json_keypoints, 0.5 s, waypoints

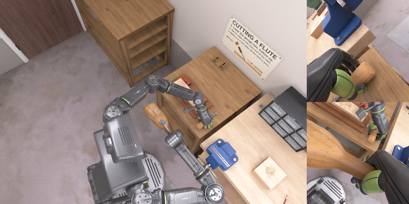R 297 37 1033, -37 10 -92, 91 26 -33, 0, tips 13 52 118, 20 40 121, 5 35 117, -11 44 118, -26 45 107. L 559 83 873, 6 0 -100, -14 99 -1, 32, tips 17 -23 124, 22 -71 125, 4 -69 126, -13 -64 121, -27 -65 109. Base. Camera 107 -254 2278, 14 39 -91, 93 -37 -2
{"right": {"points": [341.5, 24.6, 1143.7, 288.0, 34.4, 1036.3, 306.1, 39.6, 1029.6], "thumb": [12.8, 51.6, 117.7], "index": [20.1, 40.2, 121.2], "middle": [5.3, 35.0, 117.5], "ring": [-10.8, 43.9, 118.2], "little": [-26.1, 44.5, 106.7]}, "left": {"points": [552.7, 83.9, 993.0, 555.8, 108.8, 872.8, 562.9, 57.7, 873.5], "thumb": [16.6, -23.1, 124.2], "index": [21.6, -70.8, 125.4], "middle": [4.2, -68.6, 125.5], "ring": [-12.9, -64.1, 121.4], "little": [-27.0, -65.0, 109.4]}, "base": [0.0, 0.0, 0.000]}

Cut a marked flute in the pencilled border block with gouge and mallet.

{"right": {"points": [344.4, 22.2, 1148.0, 289.7, 34.7, 1041.5, 307.7, 40.1, 1034.7], "thumb": [18.9, 77.4, 102.6], "index": [18.2, 23.8, 110.8], "middle": [4.7, 34.7, 117.8], "ring": [-11.3, 43.5, 118.5], "little": [-25.9, 44.4, 107.3]}, "left": {"points": [550.9, 83.4, 1002.7, 555.1, 101.0, 882.6, 560.1, 64.8, 883.1], "thumb": [19.1, -64.5, 105.9], "index": [20.5, -44.7, 116.4], "middle": [4.7, -52.8, 119.6], "ring": [-11.7, -58.6, 119.6], "little": [-27.0, -64.4, 109.4]}, "base": [0.1, 0.1, 0.000]}
